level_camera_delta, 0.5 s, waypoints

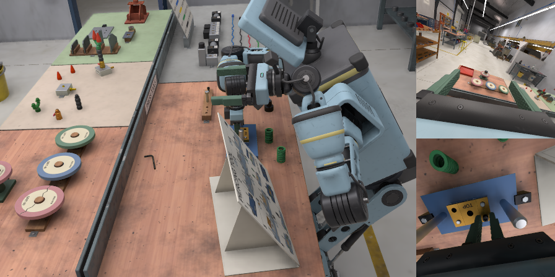R 50 938 1477, 1 100 0, -4 0 -100, 18. L -6 501 1016, -99 7 15, 14 -16 98, 110. Base. Camera 1013, -4 54 84, 100 7 0

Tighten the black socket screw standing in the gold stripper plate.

R500500500499375500500 L500500500 B500500500
